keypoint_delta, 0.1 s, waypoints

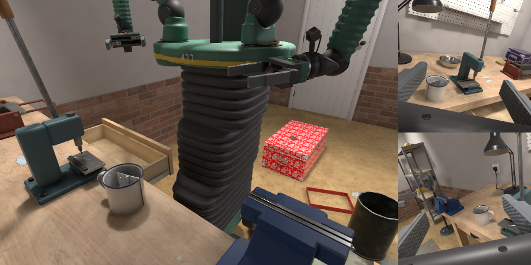R -263 58 855, 26 7 -96, -96 5 -26, 110. L 102 113 546, -97 7 -25, -25 -2 97, 110. Base. Camera 1253, -1 44 90, 100 2 0

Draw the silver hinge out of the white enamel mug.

R503507488494500498505499501 L490510501 B500501500
